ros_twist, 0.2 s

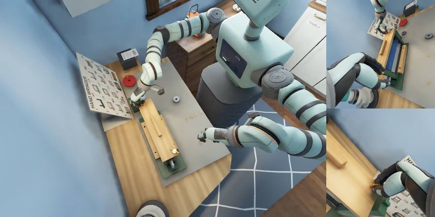R 629 2 217, 0 0 -100, 100 4 0, 9, tips 12 27 104, 18 46 105, 4 52 105. L 451 313 314, 0 0 -100, -77 64 0, 23, tips 13 -21 105, 17 -57 105, 4 -57 105. Base. Camera 642 394 875, -14 -43 -89, -91 42 -6

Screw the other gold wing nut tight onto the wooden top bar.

right_twist: {linear: {x: 0.006, y: -0.002, z: 0.000}, angular: {x: 0.01, y: 0.00, z: -0.65}}
right_gripper: {position: 0.000}
right_thumb: {thumb_x: 0.000, thumb_y: 0.000, thumb_z: 0.000}
right_index: {index_x: 0.000, index_y: 0.000, index_z: 0.000}
right_middle: {middle_x: 0.000, middle_y: 0.000, middle_z: 0.000}
left_twist: {linear: {x: 0.000, y: 0.000, z: 0.000}, angular: {x: 0.00, y: 0.00, z: 0.00}}
left_gripper: {position: 0.024}
left_thumb: {thumb_x: 0.000, thumb_y: 0.000, thumb_z: 0.000}
left_index: {index_x: 0.000, index_y: 0.000, index_z: 0.000}
left_middle: {middle_x: 0.000, middle_y: 0.000, middle_z: 0.000}
cmd_vel: {linear: {x: 0.000, y: 0.000}, angular: {z: 0.00}}
